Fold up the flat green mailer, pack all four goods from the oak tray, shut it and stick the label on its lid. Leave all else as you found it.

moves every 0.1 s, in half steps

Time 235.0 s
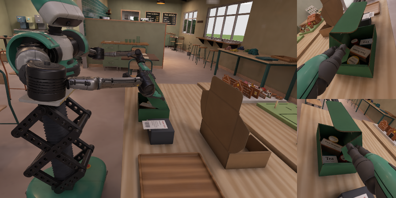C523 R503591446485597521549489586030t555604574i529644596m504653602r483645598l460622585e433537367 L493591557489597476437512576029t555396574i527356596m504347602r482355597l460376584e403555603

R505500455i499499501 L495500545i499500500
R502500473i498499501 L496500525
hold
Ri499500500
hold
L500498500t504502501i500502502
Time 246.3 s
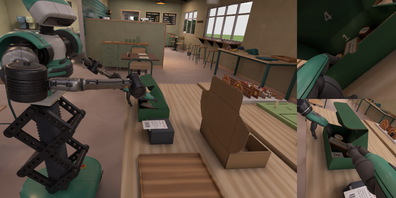C523 R493592440485597520549489586029t555604574i527643597m504653602r483645598l460622585e421537365 L486619517525597499403525502049t515485624i521421625m504421625r488420622l472418609e400578587

L517500495501500494500
L517500493
L517500493
L517498491
L515498491
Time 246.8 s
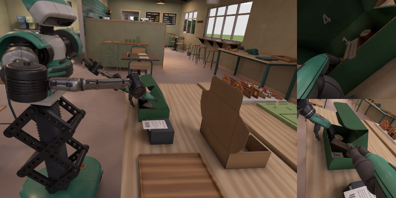C523 R493592440485597520549489586029t555604574i527643597m504653602r483645598l460622585e421537365 L491620515528596500404528502049t515485624i521421625m504421625r488420622l472418609e402580585

L510500496
hold
hold
hold
L487488506
L476474514500502498500
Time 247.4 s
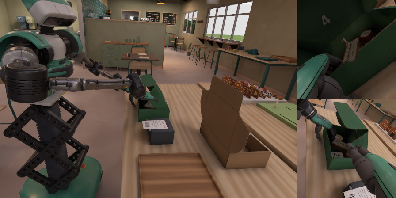C523 R493592440485597520549489586029t555604574i527643597m504653602r483645598l460622585e421537365 L491619515528596500404528502049t515485624i521421625m504421625r488420622l472418609e402579585

L474456514498506490500
L480444513499512482500e476464540
L479438520499520484500
L475440531500526490500
L467446546500536500500
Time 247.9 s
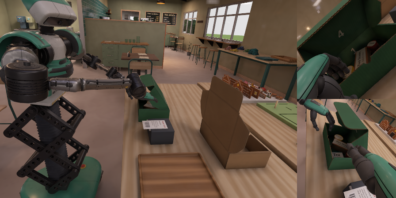C523 R493592440485597520549489586029t555604574i527643597m504653602r483645598l460622585e421537365 L486606519537593496408537512049t515485624i521421625m504421625r488420622l472418609e395568596

L461456561501546508500
L466464575502542512500
L477470581504534512500
L487476581504530510500
L493480578501526508500
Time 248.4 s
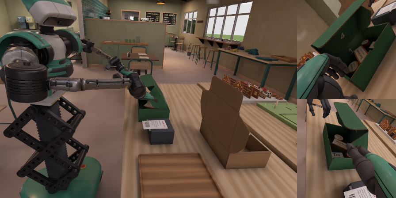C523 R493592440485597520549489586029t555604574i527643597m504653602r483645598l460622585e421537365 L477596538527595487416530546049t515485624i521421625m504421625r488420622l472418609e380540608

L496482574501522506500
L500476573503520506500
L508454576503522508500
L517430568503524506500
L530408548500522502500
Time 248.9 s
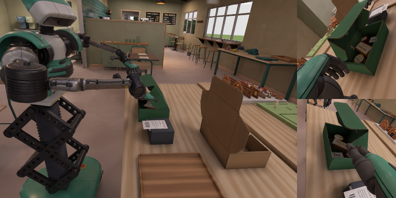C523 R493592440485597520549489586029t555604574i527643597m504653602r483645598l460622585e421537365 L478586557519597485426524562049t515485624i521421625m504421625r488420622l472418609e375532609

L535412529500516502500
L522446513
L507484503500502500500
hold
hold
